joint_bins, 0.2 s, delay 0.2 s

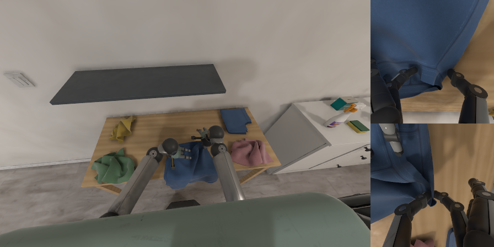R joints -4 -3 -7 110 6 -84 -1, 512 -161 67, 36 10 -93, 93 -1 36, 0, tips 0 -10 146, 23 78 145, 0 6 148, -23 87 142. L joints 5 5 -32 100 -32 -88 -32, 459 27 28, 25 -2 -97, 10 100 0, 59, tips 0 39 145, 23 -103 129, 0 -37 146, -23 -99 133. Torso joints 829. Base. Head -6 52. Camera 128 -8 768, 61 -6 -79, -10 -99 0

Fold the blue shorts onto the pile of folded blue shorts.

128 128 128 128 128 128 128 0 128 128 128 128 128 128 128 128 128 128 128 128 128 128 128 128 128 128 128 104 128 124 128 128 128 128 128 132 128 128 128 128 128 128 128 128 128 128
